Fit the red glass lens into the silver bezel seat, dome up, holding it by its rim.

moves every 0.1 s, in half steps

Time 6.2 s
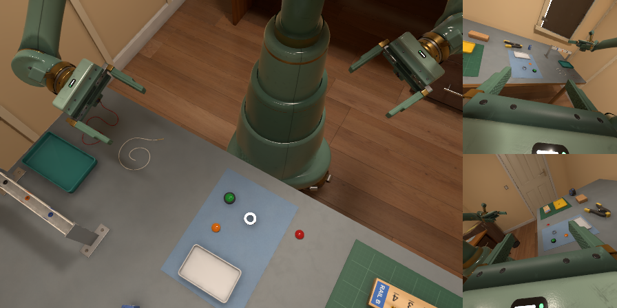C565 R442635333585516450448522418110e426578405 L564642347416521449446482582110e623588433

hold
R500498500
L500504500
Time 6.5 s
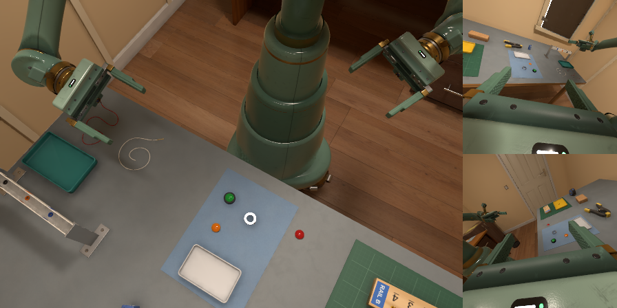C565 R442635333585516450448522418110e426578405 L564642347416521449446482582110e623588433

Re497504508 L500508500e506506498
Re495508514 L500510500e508512499
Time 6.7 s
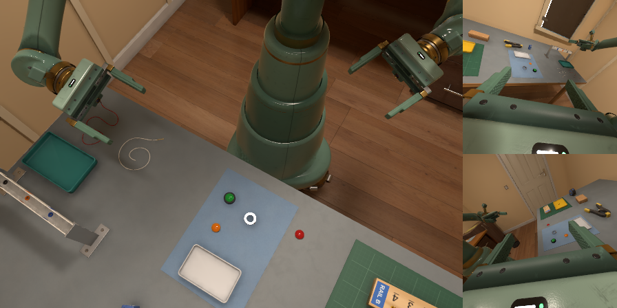C565 R442635333585516450448522418110e426579406 L564644347417521449446482582110e623589432

Re493510516 L500514500e508516499
Re493512518 L500518502e506518498
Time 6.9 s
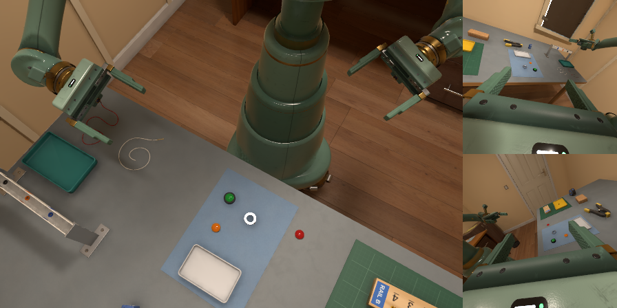C565 R442635333585516450448522418110e425580407 L564645347416521449446482582110e624591432

Re493514520 L502522500e504520498
R500498500e493516520 L502524500e504524498
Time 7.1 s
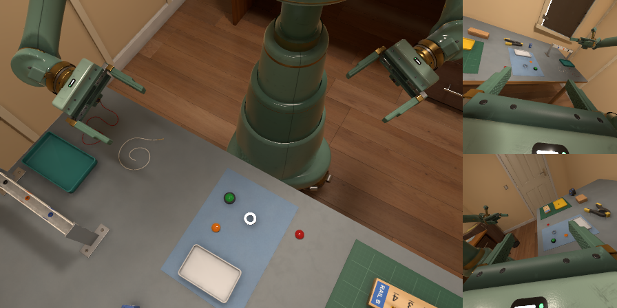C565 R442635333585516450448522418110e424581409 L564648347416521449446482582110e624593432

Re491516521 L500528500e504526498
Re489518521 L500530500e504530498
